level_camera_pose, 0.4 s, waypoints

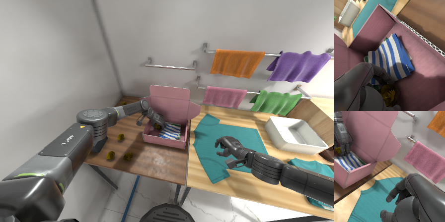R 250 531 290, -19 95 24, -6 -26 96, 8, tips 15 30 124, 15 64 125, 7 44 74, -10 40 66, -22 39 59. L -63 651 528, -5 98 21, -98 -9 20, 38, tips 15 -18 124, 24 -71 126, 6 -73 125, -10 -41 65, -21 -39 59. Base. Head 8 42. Camera 1433, 0 68 73, 100 0 0
R563633322481595524494474596008t500500500i500500500m500500500r500500500l500500500 L484663382495598521402491520038t500500500i500500500m500500500r500500500l500500500 B500500500 E500500

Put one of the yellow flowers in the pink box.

R563633322481595524494474596009i500501500l500500501 L484663382495598521402491520054t500506500i500490500m500491500r500500501
